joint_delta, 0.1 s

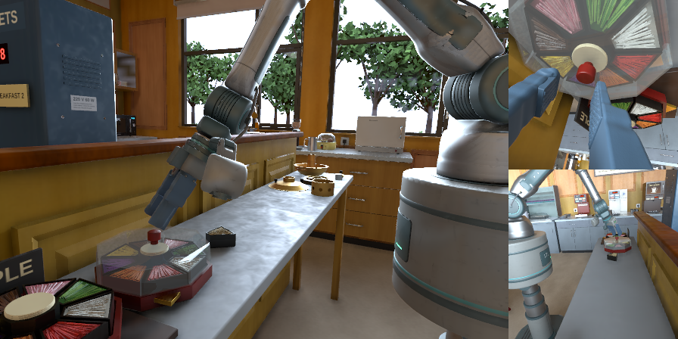R joints -20 44 110 105 16 -129, 609 275 122, 37 41 -83, -74 67 0, 40. Torso joints 255. Base. Camera 264 743 309, 32 -93 -15, -94 -33 3

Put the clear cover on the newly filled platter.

R513434542395502597530 B500500500
